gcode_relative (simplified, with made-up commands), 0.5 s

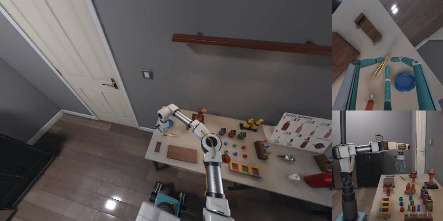R 564 207 60, -2 3 -100, 91 42 0, 22, tips 0 -18 199, 15 9 200, -15 9 200. Base. Camera 130 24 983, 58 21 -78, 34 -94 0

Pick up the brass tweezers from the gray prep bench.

G91 G1 X-0.3 Y1.3 Z-25.9 A-0.2 B-0.1 C0.0 S22.7
